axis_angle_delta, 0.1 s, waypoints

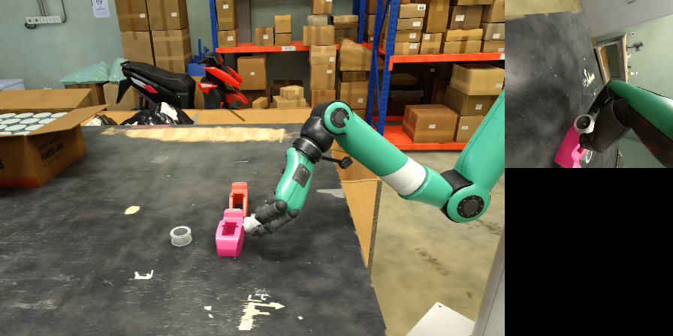R 607 -338 77, 35 -60 -72, 76 64 -16, 25, tips 22 26 154, 23 87 155, 9 56 79. Camera 1040 174 508, -58 -70 -42, -76 65 -4

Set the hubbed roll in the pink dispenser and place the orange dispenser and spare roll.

position: -1.1 -0.3 -1.7; rotation: 0.08 0.18 0.98 2.6; gripper: 1.0; thumb: 0.0 0.5 -0.1; index: 0.0 -0.5 -0.1; middle: 0.0 0.0 0.1
